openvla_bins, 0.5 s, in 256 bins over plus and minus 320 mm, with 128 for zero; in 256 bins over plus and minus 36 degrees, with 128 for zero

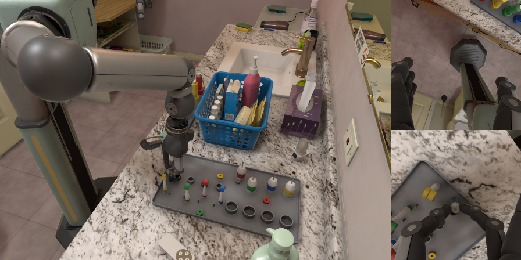R -75 114 817, -16 77 61, -50 -60 62, 12, tips 0 -16 145, 23 100 132, 0 13 147, -23 103 129. L -202 -464 1058, 0 77 64, 6 64 -76, 126, tips 0 76 145, 23 -74 147, 0 -74 147, -23 -74 147. Base. Camera 670, 0 -77 -64

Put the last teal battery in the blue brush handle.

127 108 115 126 129 129 0 128 132 126 128 123 132 128 123 126 128 124 131 128 128 128 128 128 128 255 128 128 128 128 128 128 128 128 128 128 128 128 128 128 128
